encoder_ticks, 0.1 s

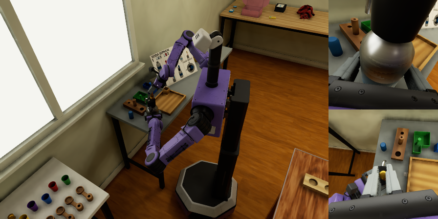R joints 124 39 76 131 -75 -94 -59, 446 -71 294, 60 2 -80, 3 -100 0, 16. L joints 53 45 92 117 9 18 40, 446 -54 99, 41 -84 -36, -90 -44 0, 89. Torso joints 768. Base. Camera -34 1070 1253, 24 -69 -68, -96 -29 -5
3454,2487,2911,3544,1198,978,1381,16,2648,2557,3089,3379,2152,2257,2498,89,768,0,0,2048

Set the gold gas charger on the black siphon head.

3443,2485,2896,3554,1170,988,1393,0,2645,2559,3093,3382,2150,2256,2499,81,768,0,0,2048
